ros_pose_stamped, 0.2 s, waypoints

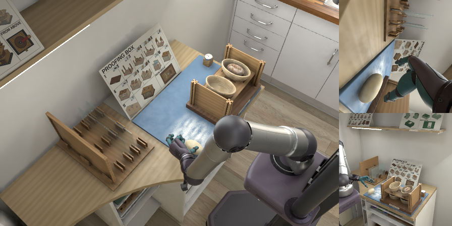R 443 146 98, 24 -82 -52, 96 28 1, 96, tips 15 -12 123, 24 104 125, 6 106 125, -10 40 66, -21 39 59. Base. Camera 37 675 1283, 39 -42 -82, -74 -67 -1
pose: {position: {x: 0.4429, y: 0.1464, z: 0.0982}, orientation: {x: 0.526, y: 0.695, z: -0.291, w: 0.395}}
gripper: {position: 0.0960}
thumb: {thumb_x: 0.0151, thumb_y: -0.0118, thumb_z: 0.1226}
index: {index_x: 0.0236, index_y: 0.1041, index_z: 0.1249}
middle: {middle_x: 0.0062, middle_y: 0.1065, middle_z: 0.1251}
ring: {ring_x: -0.0102, ring_y: 0.0405, ring_z: 0.0657}
little: {little_x: -0.0211, little_y: 0.0392, little_z: 0.0593}
base: {forward: 0.0000, left: 0.0000, turn_left: 0.000}

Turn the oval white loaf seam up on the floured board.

pose: {position: {x: 0.4150, y: 0.1469, z: 0.0819}, orientation: {x: 0.569, y: 0.622, z: -0.359, w: 0.402}}
thumb: {thumb_x: 0.0151, thumb_y: -0.0119, thumb_z: 0.1226}
index: {index_x: 0.0237, index_y: 0.1060, index_z: 0.1248}
middle: {middle_x: 0.0061, middle_y: 0.1066, middle_z: 0.1251}
ring: {ring_x: -0.0103, ring_y: 0.0404, ring_z: 0.0657}
little: {little_x: -0.0214, little_y: 0.0392, little_z: 0.0587}
base: {forward: -0.0001, left: -0.0001, turn_left: 0.000}
